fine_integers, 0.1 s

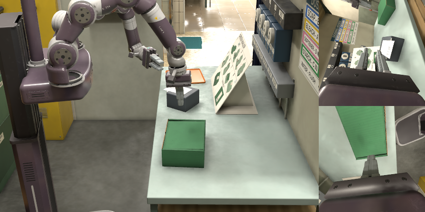R 485 -179 178, 7 -3 -100, -96 27 -8, 0. L 472 260 168, 43 -89 -13, -10 9 -99, 24. Base. Camera 192 -1661 909, 12 89 -44, 99 -15 -3
48494,-17905,17814,-18682,24733,-988,0,47160,26011,16843,-5442,21148,-18776,2400,0,0,0

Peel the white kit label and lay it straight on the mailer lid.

48498,-17872,17816,-18687,24730,-987,0,47163,26038,16833,-5451,21138,-18783,2400,0,0,0
